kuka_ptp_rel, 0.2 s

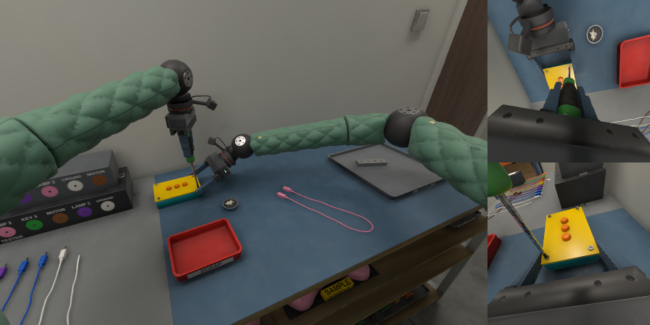R joints 94 34 -102 86 -33 33 -63, 911 25 33, 13 87 -47, 99 -16 -1, 100. L joints 104 25 -91 81 102 -96 -67, 877 40 178, 0 0 -100, -83 56 0, 29. Torso joints 456. Base. Camera 267 210 487, 74 -44 -51, -53 -85 -4

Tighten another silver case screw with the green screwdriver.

R: PTP_REL {A1 0.05, A2 0.00, A3 0.00, A4 0.00, A5 0.01, A6 0.02, A7 0.04}
R: GRIP(88.0)
L: PTP_REL {A1 -0.59, A2 -0.15, A3 0.98, A4 -0.20, A5 -0.70, A6 -0.55, A7 -12.36}
L: GRIP(10.4)
